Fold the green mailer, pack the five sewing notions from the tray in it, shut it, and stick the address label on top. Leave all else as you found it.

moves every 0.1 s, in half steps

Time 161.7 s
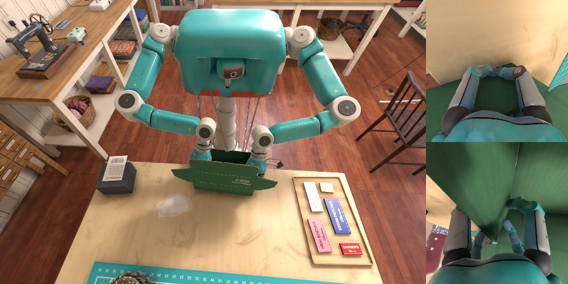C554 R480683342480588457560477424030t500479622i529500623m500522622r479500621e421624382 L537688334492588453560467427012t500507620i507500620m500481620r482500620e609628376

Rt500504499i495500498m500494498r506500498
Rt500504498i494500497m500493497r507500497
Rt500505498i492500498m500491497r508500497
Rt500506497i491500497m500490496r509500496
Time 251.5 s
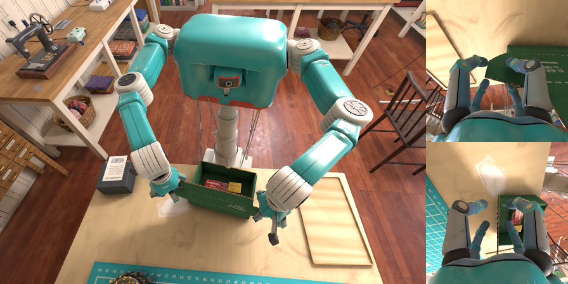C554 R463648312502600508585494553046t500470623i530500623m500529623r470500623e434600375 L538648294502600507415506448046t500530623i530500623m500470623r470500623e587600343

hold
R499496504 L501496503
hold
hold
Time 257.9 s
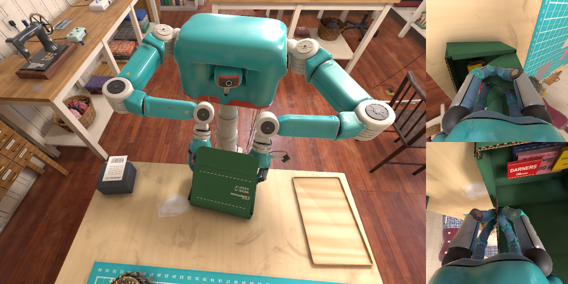C554 R482661336486578439546451426002t500494622i507500622m500508622r493500622e418609379 L532660323487583445565465432000t500506623i506500623m500492623r492500622e610608349

R501542515465494516500t499528476i462501460m498464464r536501464 L507536523468508502500
R501542515465496516500t499528476i462501460m497465465r536501464 L507538519468506502500
R501540511469498513500t499528476i462501460m497464464r536501464 L505538516470504503500
R500526506481498509500t499528476i462501460m497464464r536501464 L503524511482502503500
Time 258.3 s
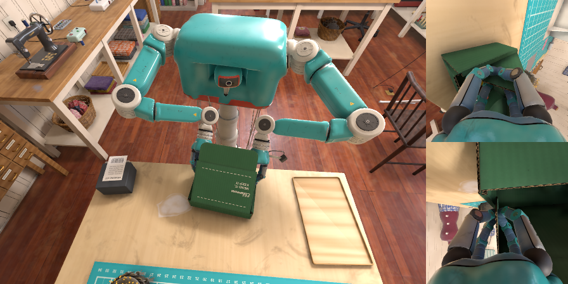C554 R482668339482560422553438441002t500494622i507500622m500508622r493500622e421616379 L533667327483566427564451440000t500506623i506500623m500492623r492500622e612618351

Rt499528476i462501460m497465465r536501464 Li462501457r537501463
Rt499528476i462501460m497465465r536502464 L499502502
Rt499528476i462501460m497465465r536502464 L499500502
R500498500500500500500t499528476i462501460m497465465r536502464
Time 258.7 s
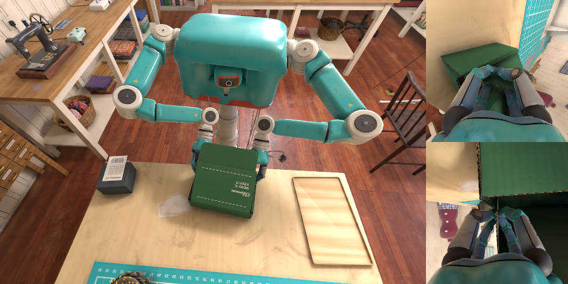C554 R482668339483558421553438443002t500494622i507500622m500508622r493500622e422617379 L533668327482565426564451441000t500506623i506500623m500492623r492500622e612620352

Rt499528476i462501460m497465465r536502464 Li462501456r537501463
Rt499528476i462501460m497465465r536502464
Rt498528476i462501460m497465465r536502464
R499498502500500500500t498528476i462501460m497465465r536502464
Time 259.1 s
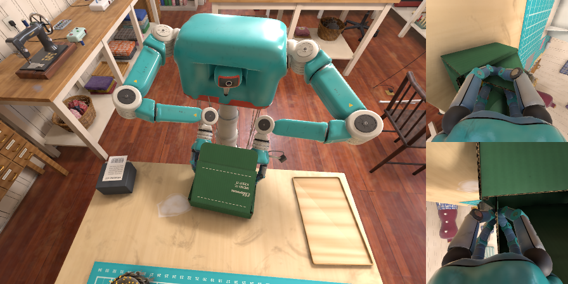C554 R482668339483558420553437443002t500494622i507500622m500508622r493500622e421617380 L533668327482565426564451441000t500506623i506500622m500492623r492500622e612620352

Rt498528476i462501460m497465465r536502464
Rt498528476i462501460m497465465r536502464
Rt498528476i462502460m497465465r536502464 Li462501456r537501463
Rt498527477i463501462m498466467r535502466 Li462501455r537501463
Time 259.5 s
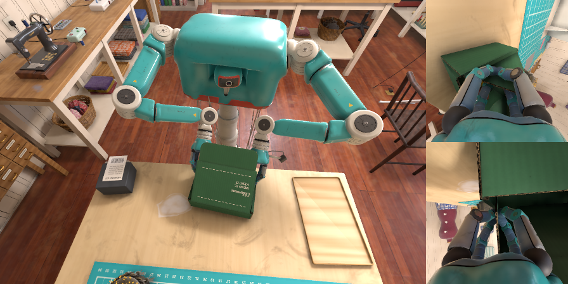C554 R482668339484558420553437444002t500494622i507500622m500508622r493500622e421617380 L533668327482565426564451441000t500506623i506500622m500492623r492500622e612620352

Rt499514491i479501485m498481487r520501487 Li462501455r537501463
Rt500499500i500500501m500500501r500500501 Li462501455r537501463
Rt500498500i502500500m500502500r498500500 Li462501455r537501463
Rt500497500i503500500m500503500r497500500 Li462501455r537501463
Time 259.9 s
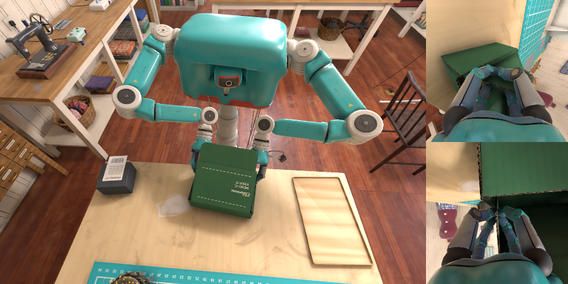C554 R482668339484558420553437443007t500491623i509500623m500510623r491500623e421617380 L533668327482565426564451441000t500506623i506500622m500492623r492500622e612620352

Rt500497499i503500499m500503499r497500499 Li462501455r537501463
Rt500491500i509500500m500509500r490500500 Li462501455r537501463
Rt500484500i517500500m500517500r482500500 Li462501455r537502463
R502496501t500483500i514500500m500514500r485500500 Li462501455r537502463
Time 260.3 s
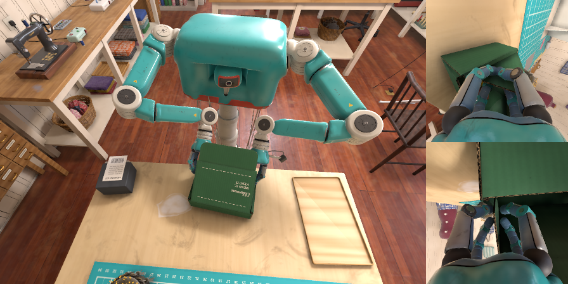C554 R482668339483558420553437443026t500481622i519500622m500521622r480500623e421617380 L533667327482565426564451441000t500506623i506500622m500492623r492500622e612620352

Rt500488501i509500501m500508501r491500501 Lt500472477i462501455r537502464
Rt500490502m500502501 Li462501455r537502464
Li462501455r537502464
Rt500491503 Li462501455r537502464
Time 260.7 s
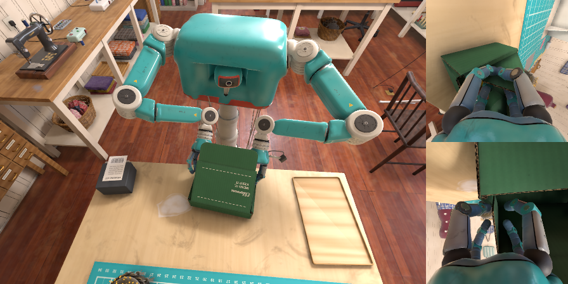C554 R482668339483558420553437443035t500477621i525500623m500526623r475500623e421617380 L533667327482565426564451441000t500506623i506500622m500492623r492500622e612620352

R498492512502498501500t500491503 Li462501455r537502464
R498478527504490499500t500490503 Li462501455r537502464
R497466537501484496500t500495502 Li462501455r537502464
R496460541500482494500t500504500 Li462501455r537502464
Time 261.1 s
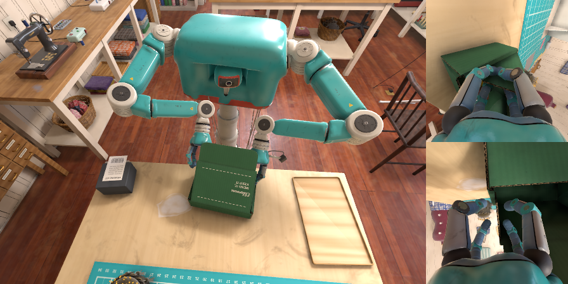C554 R482664343489559420556437446044t500469624i525500623m500525623r475500623e418614380 L533667327482565426564451441000t500506623i506500622m500492623r492500622e612620352

R490460537498476487500t500506499 Li462501455r537502464
R481464527496464480500 Li462501454r537502463
R474472523494458473500e386466562 Li462501454r537502463
R471474520493456470500t500501500 Li462501454r537502463
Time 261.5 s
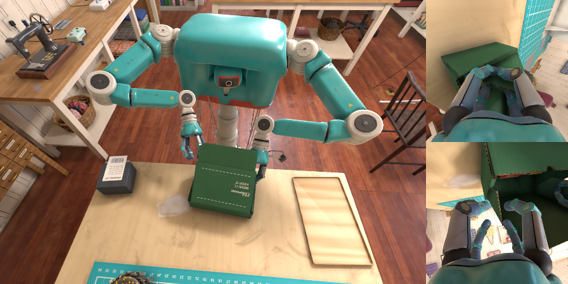C554 R478657350522555420557426465037t500474623i525500623m500525623r475500623e400608389 L533667327483566427564451441000t500506623i506500622m500492623r492500622e612620352

R472476516493454470500t500501500 Li462501454r537502464
R472476516491454470500 Li462501454r537502464
R475476513493456470500 Li462501454r537502464
R481478509493458470500 Li462502454r537502464
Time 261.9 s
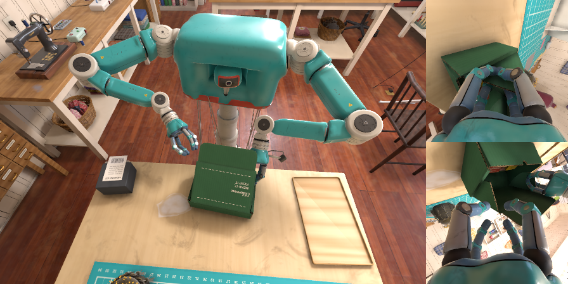C554 R474652353558542430547413487037t500475623i525500623m500525623r475500623e379605410 L533667327483566426564451441000t500506623i506500622m500492623r492500622e612620352

R489482501494460473500 Li462502453r537502463
R497486495496462473500 Li462502453r537502463
R504486489496464473500 Li462502453r537502463
R507488485495466475500 Li462502453r537502463
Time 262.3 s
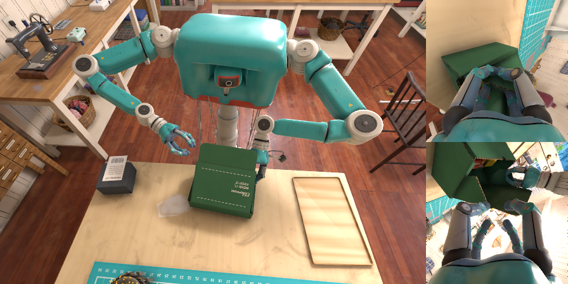C554 R473649352579528445533406500037t500475623i525500623m500525623r475500623e374612420 L533667327482566427564451441000t500506623i506500622m500492623r492500622e612620352

R509488486495466475500 Li462502453r537502463
R511486487495466475500 Li462502453r537502463
R515486486495470477500 Li462502453r537502463
R526488485496476480500 Li462502453r537502464
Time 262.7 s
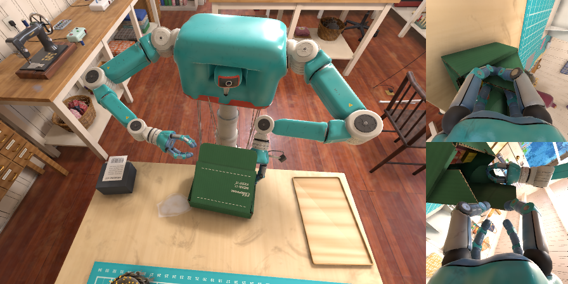C554 R476646349594509467513401510037t500475623i525500623m500525623r475500623e377625420 L533667327483566427564451441000t500506623i506500622m500492623r492500622e612620352

R535490488498484487500 Li462502453r537502464
R543494490 Li462502453r537502464
R547496492 Li462502453r537502464
R545498491 Li462502453r537502464
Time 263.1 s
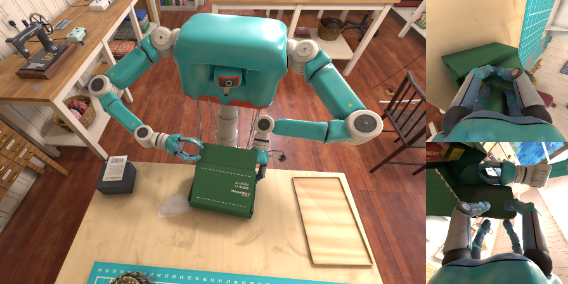C554 R485646346596505472509401511037t500475623i525500623m500525623r475500623e383630413 L533667327483566426564451441000t500506623i506500622m500492623r492500622e612620352

R533496494 Li462502453r537502464
Li462502453r537502464
Li462502453r537502464
Li462502453r537502464
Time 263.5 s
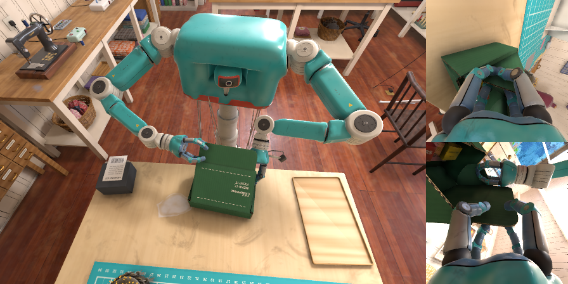C554 R488646346596505472509401511037t500475623i525500623m500525623r475500623e385630410 L533667327483566426564451441000t500506623i506500622m500492623r492500622e612620352

Ri499500500m500499500r502500500 Li462502453r537502464
Rt500505500i494500500m500495500r506500500 Lt500473478i462502452r537502464
Li462502452r537502464
Rt500505500i494500500m500495500r506500500 Li462502452r537502464
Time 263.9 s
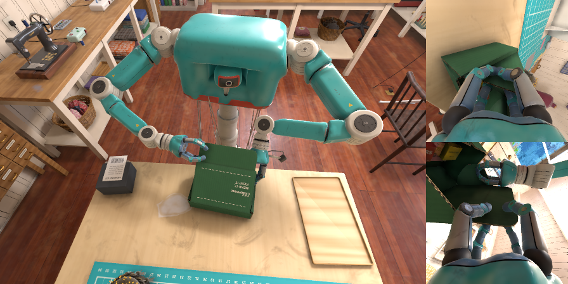C554 R488646346596505472509401511029t500479623i521500624m500521623r479500624e385630410 L533667327483566427564451441000t500506623i506500622m500492623r492500622e612620352

Rt500505500i494500500m500495500r506500500 Li462502452r537502464
Rt500505500i494500500m500495500r506500500 Li462502452r537502464
Rt500505500i494500500m500495500r506500500 Li462502452r537502464
Rt500505500i494500500m500494500r506500500 Li462502452r537502464
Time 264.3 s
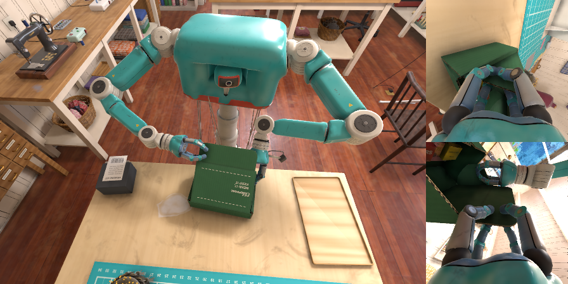C554 R488646346596505472509401511018t500485623i515500624m500516623r485500624e385630410 L533667327482566427564451441000t500506623i506500622m500492623r492500622e612620352

Rt500505500i494500499m500494500r506500499 Li462502452r537502464
Rt500505500i494500499m500494500r507500499 Li462502452r537502464
Rt500505500i494500500m500494500r506500500 Li462502452r537502464
Rt500505500i495500500m500494500r505500500 Li462502452r537502464
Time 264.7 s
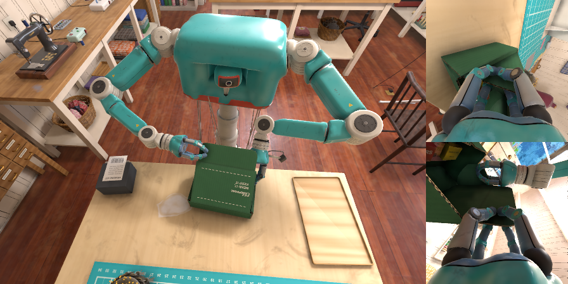C554 R488646346596505472509401511008t500490624i509500624m500511624r491500624e385630410 L533667327483566427564451441000t500506623i506500622m500492623r492500622e612620352

Rt500502499i498500499m500496498r503500498 Li462502451r537502464
Rt500514491i480500486m500479486r521500485 Li462502451r537502464
Rt500524481i467500470m500466469r534500469 Li462502451m500537463r537502464
Rt500529474i462500459m500461459r538500459 Li462502451r537502464
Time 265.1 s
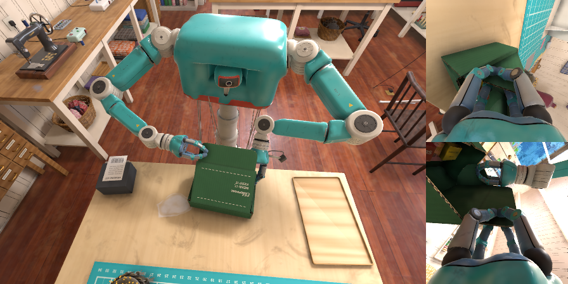C554 R489646346596505472509401511003t500492622i507500622m500508623r493500622e385630410 L533667327482565427564451441000t500506623i506500622m500492623r492500622e612620352

Rt500527476i463500461m500463461r537500461 Li462502451r537502464
Rt500526477 Li462502451r537503464
Rt500526478i464500462m500463462 Li462502451r537503464
Li462502451r537503464
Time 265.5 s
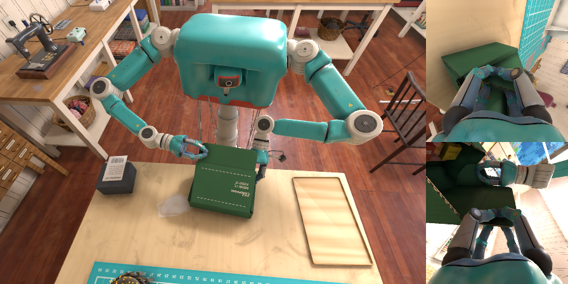C554 R489646346596505472509401511002t500493622i507500622m500508622r493500622e385630410 L533667327482565426564451441000t500506623i506500622m500492623r492500622e612620352

Li461502451r537503464
L499496502500500500500i461502451r537503464
Li461502450r537503464
Li461502450r537503464
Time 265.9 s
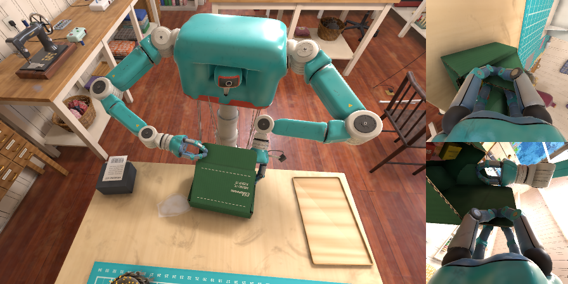C554 R488645346596505472509401511002t500493622i507500622m500508622r493500622e385630410 L533667327482565426564450441000t500506623i506500622m500492623r492500622e612620352

Li461502450r537503464
Li461502450r537503464
L499496502500500500500i461502450r537503464
Li461502450r537503464
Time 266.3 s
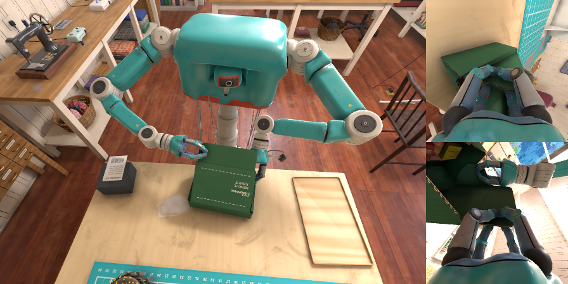C554 R488645346596505472509401511002t500493622i507500622m500508622r493500622e385630410 L533667327483565426564450441000t500506623i506500622m500492623r492500622e611620352

Li461502450r537503464
Li461502450r537503464
Lt500481488i469502471m500528479r527502480
Lt500495497i491501494m500508496r507501496
Lt500501500i501500500m500499500r499500500
L500498500t500502500i502500500m500498500r498500500
L500498500t500503500i503500500m500497500r497500500
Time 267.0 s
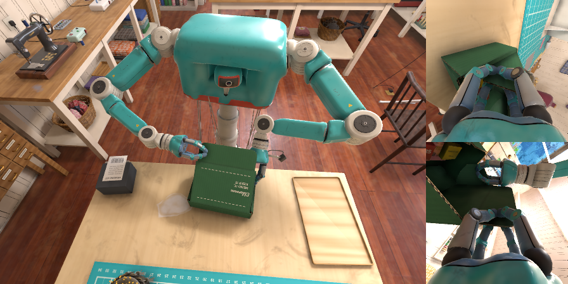C554 R488645346596505472509401511002t500493621i507500622m500508622r493500622e385630410 L533667327482565426564450441005t500508623i509500623m500490623r490500623e612620352

Lt500505499i505500499m500495499r495500499
Lt500515499i515500499m500485499r485500499
Lt500524498i524500499m500480499r479500500
Lt500518500i525500499m500484501r484500501
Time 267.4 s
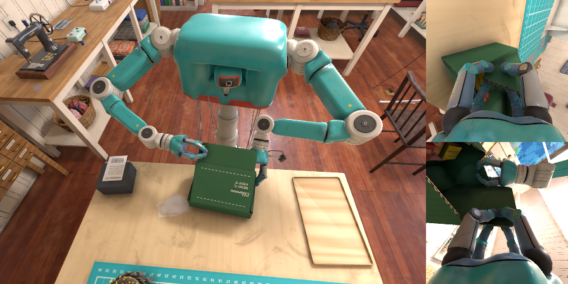C554 R488645346596505472509401511002t500493621i507500622m500508622r493500622e385630410 L533667327482565426564450441022t500518623i517500622m500482622r482500622e612620352

Rt500525479i463500461 Lt500508500i513500500m500491501r491500501
Lt500500501
Li498500502
Lr498500501
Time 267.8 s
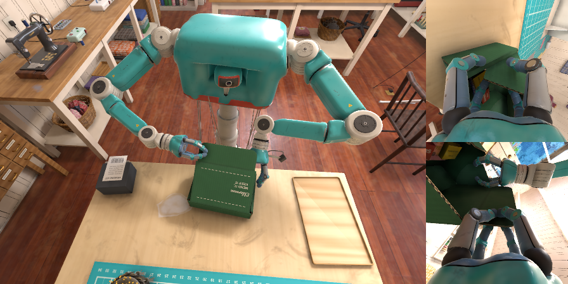C554 R488645346596505472509401512002t500493621i507500622m500508622r493500622e385630410 L533668327482565426564450441046t500530623i533500623m500470623r471500623e612620352

Li497500501r497500501
hold
Lr498500500
L503492505503500499500i499500500
L509482519508500496500
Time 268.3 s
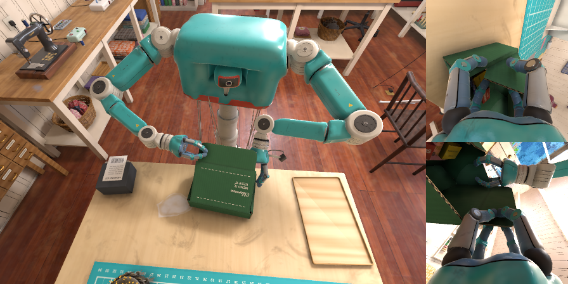C554 R488645346596505472509401512002t500493621i507500622m500508622r493500622e385630410 L533667327483566427563450441046t500530623i531500623m500470623r470500624e612620352

L513472531509500497500
L516464536508500496500
L521462534510500495500
L539464523517502493500r500500499
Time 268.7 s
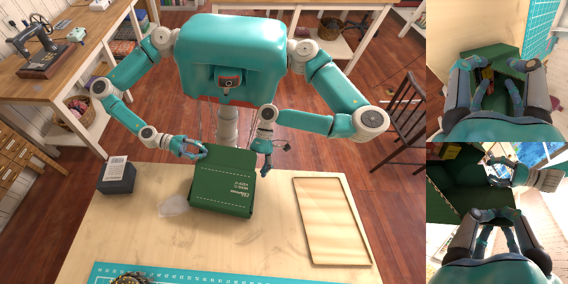C554 R488645346596505472509401512002t500493621i507500622m500508622r493500622e385630410 L537661334485571431561453437046t500530623i530500623m500470623r469500623e614616351

L559466506523502493500e562434524
L572466485528504492500
L566464462529504494500r499500500
L540456433529506503500
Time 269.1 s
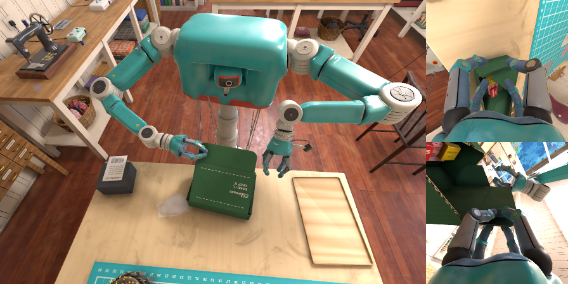C554 R488645346596505471509401512002t500493621i507500622m500508622r493500622e385630410 L551654330487585449556464426046t500530623i530500623m500470623r470500623e628601359

L510448409524508510500
L490448398521508513500r500500501
L472460403519508514500
L444482417512508514500r501500500e446508460
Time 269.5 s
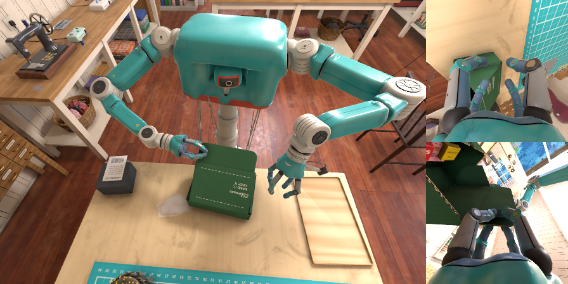C554 R488645346596505472509401512002t500493621i507500622m500508622r493500622e385630410 L549646312477590462554480419046t500530623i530500623m500470623r469500623e628596359

Rt500525480i463500460 L422500429508508513500e430520450
R499498502500498500500 L410512438507506513500e421524452
L407518441504506514500
L407516441502506513500
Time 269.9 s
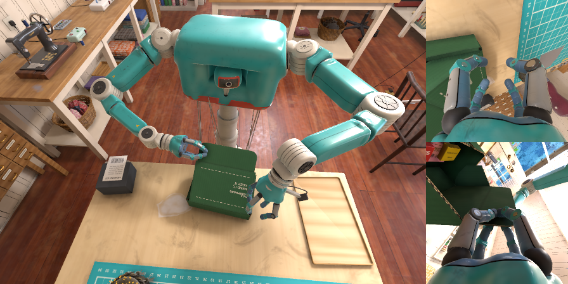C554 R488646346596505472508401512002t500493622i507500622m500508622r493500622e385631410 L528649295465589470551491414046t500530623i530500623m500470623r470500623e611601349

L409516444502506513500
L415524452502504513500
L423534465503504511500
L439550487
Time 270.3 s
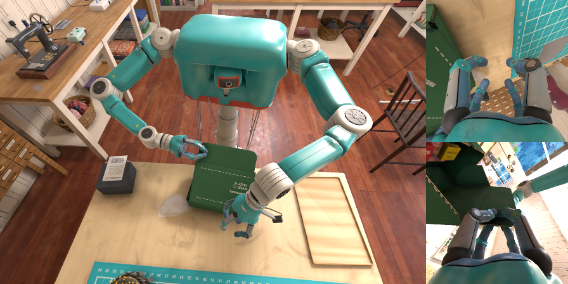C554 R488646346596505472508401512002t500493622i507500622m500508622r493500622e385631410 L510656286456586474548498412046t500530623i530500623m500470623r470500623e592608344

L453560504
L463564511
L464562514
L467560517
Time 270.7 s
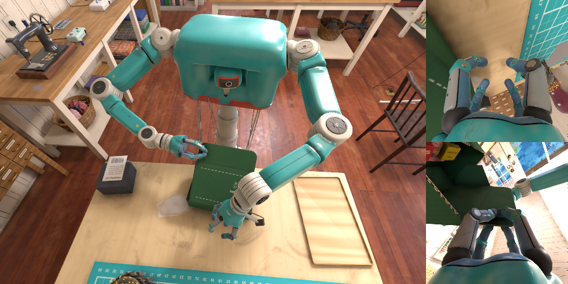C554 R488646346596505472508401512002t500493622i507500622m500508622r493500622e385631410 L502669288456586474548498412046t500530623i530500623m500470623r470500623e583615344

L472548521
L488526530
L502508532
hold
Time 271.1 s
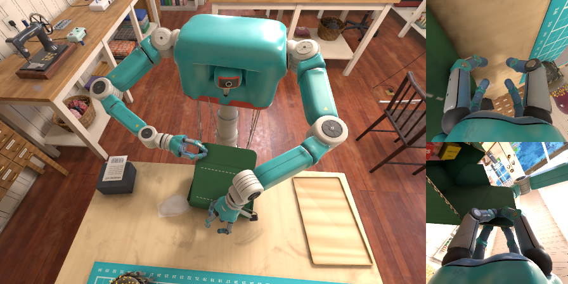C554 R488645346596505472508401512002t500493621i507500622m500508622r493500622e385631410 L499676293456586474548498413046t500530623i529500623m500470623r470500623e583619344

R502498501 L501498509
hold
hold
R502502501486502504500t500524481i463500459 Li501500500
R501506503470502507500
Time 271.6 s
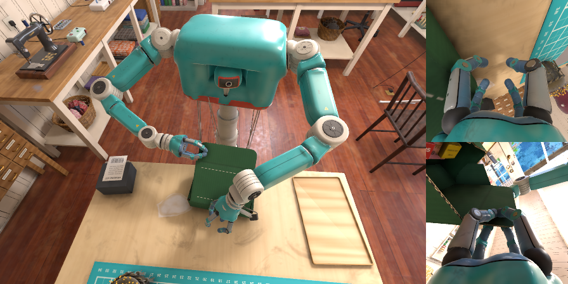C554 R488646346596504472509402516002t500493622i507500622m500508622r493500622e385631411 L499676293456586474548498412046t500530623i529500623m500470623r470500623e583619344

R501506503463500509500 Li502500500
R502506501463500509500
R502506501463502509500 L499496504
R502506501463502509500 Li502500500
